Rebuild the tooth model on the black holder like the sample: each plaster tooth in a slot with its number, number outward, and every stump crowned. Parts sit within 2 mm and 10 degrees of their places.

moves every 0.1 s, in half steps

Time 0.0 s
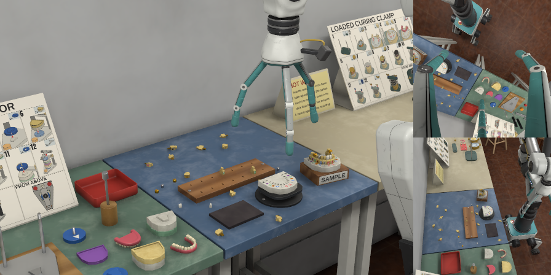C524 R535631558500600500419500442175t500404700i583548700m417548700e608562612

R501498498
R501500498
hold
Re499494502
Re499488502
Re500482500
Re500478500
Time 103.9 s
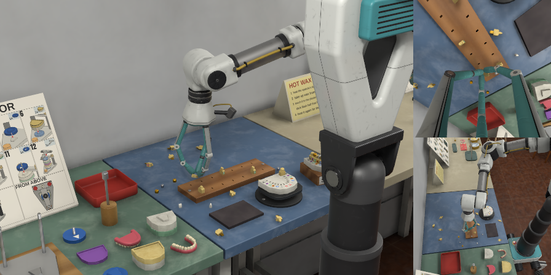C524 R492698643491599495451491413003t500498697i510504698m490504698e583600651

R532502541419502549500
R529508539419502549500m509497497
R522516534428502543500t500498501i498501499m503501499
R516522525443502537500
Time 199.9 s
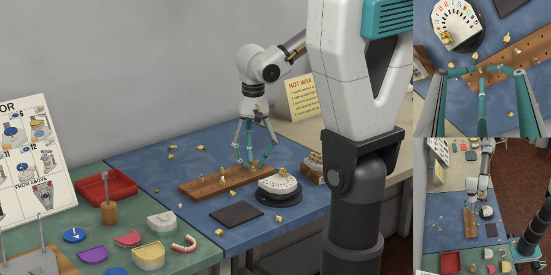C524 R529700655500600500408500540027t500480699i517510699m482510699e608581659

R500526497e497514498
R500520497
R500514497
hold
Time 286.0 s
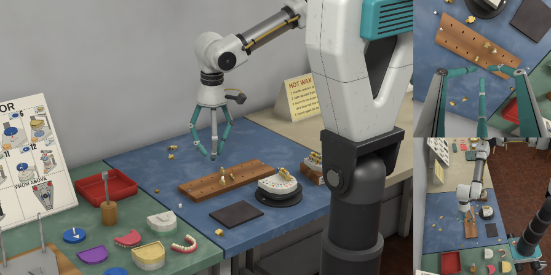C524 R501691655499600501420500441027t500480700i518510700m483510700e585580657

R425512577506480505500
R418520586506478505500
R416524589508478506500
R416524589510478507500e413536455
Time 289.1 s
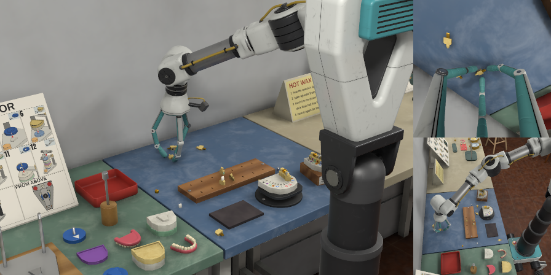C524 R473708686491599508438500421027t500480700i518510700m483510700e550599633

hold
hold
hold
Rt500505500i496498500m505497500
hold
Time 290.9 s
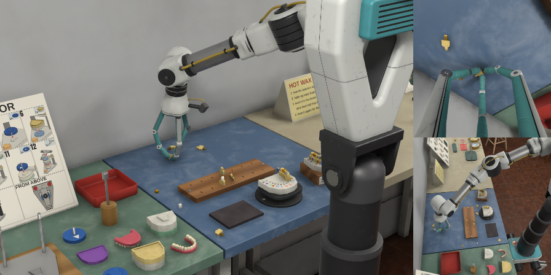C524 R473708686491599508432500427011t500489699i510506698m489507699e550599633

R505496494496554505500
R506496495494564505500
R506496495494572505500e502496504
R506498495492578507500i499499500m504497499e502496504
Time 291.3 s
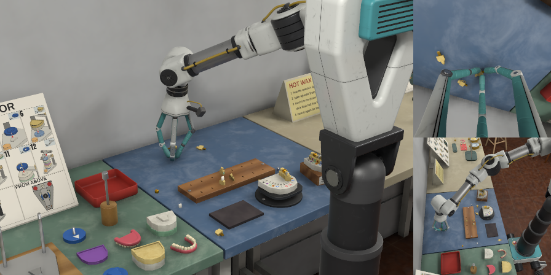C524 R473708686491599508410496456011t500489699i510507698m489506699e552599635

R506496495492584507500
R508496496492588507500
R508496496492592507500
R508498496491592508500
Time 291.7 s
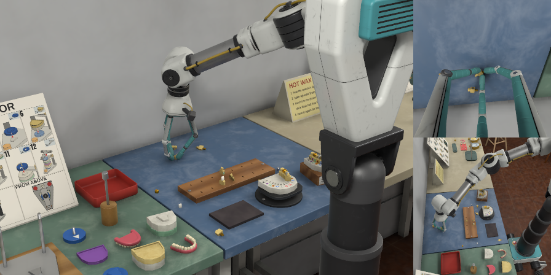C524 R474708686491599508401491505010t500489699i509506699m489507700e554598636

R507498498491594508500e506500502
R508496499491592508500
R508496499492590507500
R508496499492586507500
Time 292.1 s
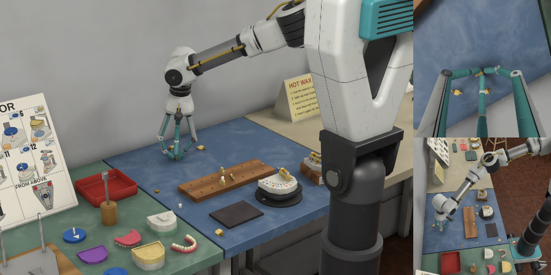C524 R475708686491599508417488554010t500489699i509506699m489507700e555598638

R508498496492582507500
R510498497494574505500e503500502
R508498499494568505500
R507498498495558504500
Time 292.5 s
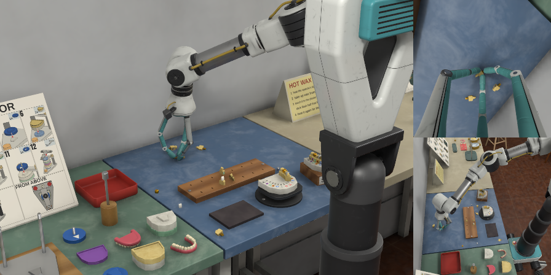C524 R477708686491599508447488584010t500489699i509506699m490507699e557598639

R505498496496548505500
R505498496498530503500
R502498497499516502500
hold
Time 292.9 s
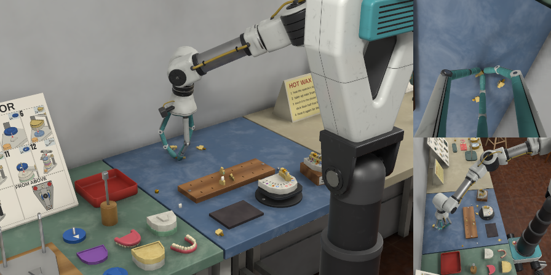C524 R477708686491599508462489592010t500489699i509506699m490507699e558598640

hold
hold
Rm502498499
Rt500501500m501499500
Rt500499500i501500500m499500500
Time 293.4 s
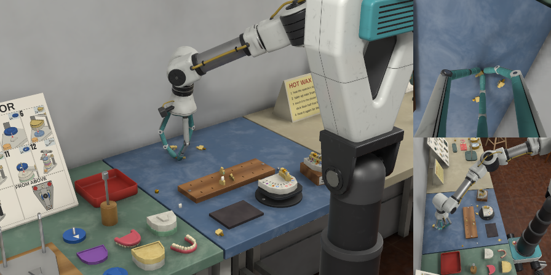C524 R477708686491599508463489592010t500489699i509506699m490508699e558598639

Rt500498500i501501500m499501500
Rt500498500i502501500m498501500
Rt500497500i503502500m497502500
Rt500493500i506503500m494503500
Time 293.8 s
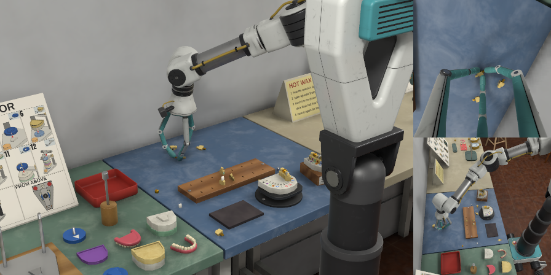C524 R477708686491599508463489592014t500487699i511507699m488509699e558598639

Rt500491500m495502500
Rt500492501i504502501m497500500
Rt500494501
hold
Rt500496501
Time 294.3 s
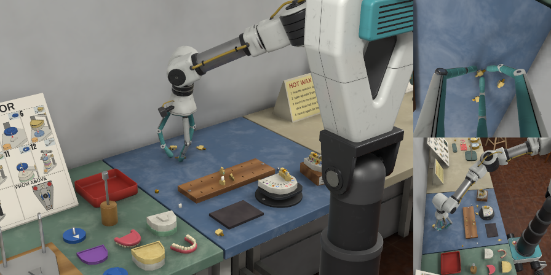C524 R477708687491599508463489592027t500479699i517510700m483510699e558598639

hold
Rt500497501
hold
Rt500498501
hold
R504496495502488501500
R504494495505468504500t500498501
R505490496508442506500
R504488498511418508500t500499501e543486532
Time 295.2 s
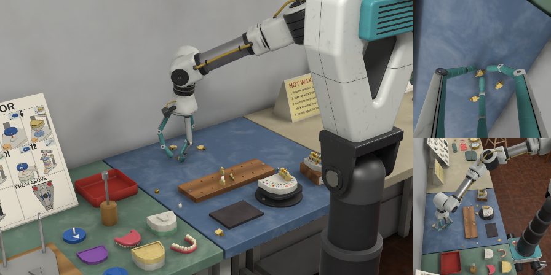C524 R477708686488599508450487585028t500478700i517510700m483510699e561597642

R504488498516402509500t500501500e548486533
R502488497520394510500t500502499e549486531
R505490496523392510500t500502499e550490527
R505490496526392509500e546492525
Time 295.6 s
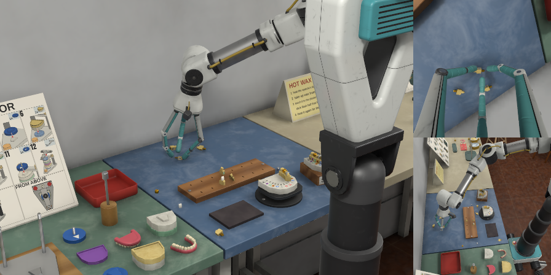C524 R477706686478597509413477543027t500479700i517510700m483510699e570595648

R505492496528394509500e547494520
R505494496533394510500e544496521
R505494496534394511500
R505494496537394510500
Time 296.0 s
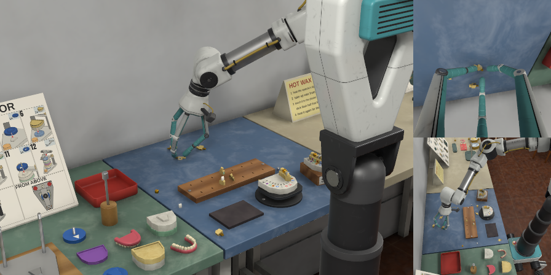C524 R477705686468594510407470481027t500480700i517510700m483510699e577593651

R502492497540396510500e536494515
R502494497543398509500e530492513
R504492498547400510500
R505494496550400510500
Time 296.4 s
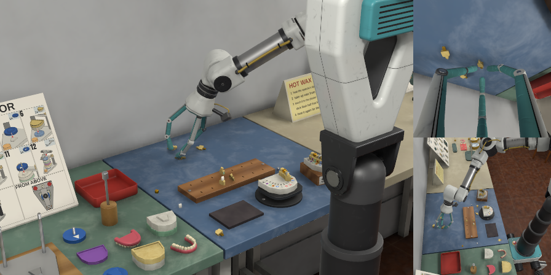C524 R477704687457590510436478426027t500480700i517510700m483510699e583592654

R505494496553402509500
R504496495556402509500e521488508
R504496495557404510500
R504494495560406510500
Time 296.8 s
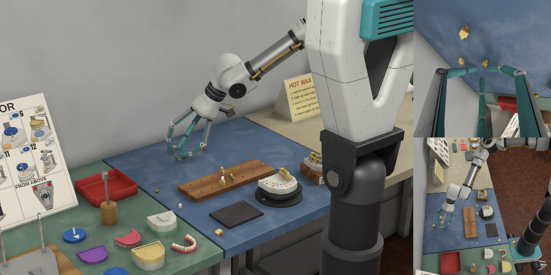C524 R477703687448585510487504401027t500480700i517510700m483510699e588590655

R504494495563408509500
R505494496566410509500
R504498495567412510500
R504498495568414509500
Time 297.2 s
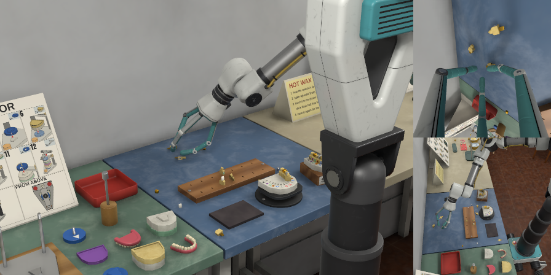C524 R477702687439578510536539415027t500480700i517510700m483510699e592591656

R504498495570416510500
R504500495574418511500
R504502495570424510500
R505506496564436508500
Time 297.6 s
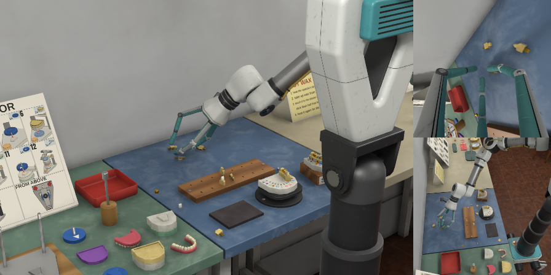C524 R477702686430571510563567462027t500480700i517510700m483510699e598598655

R502504497548454506500
R502504497529474504500
hold
hold
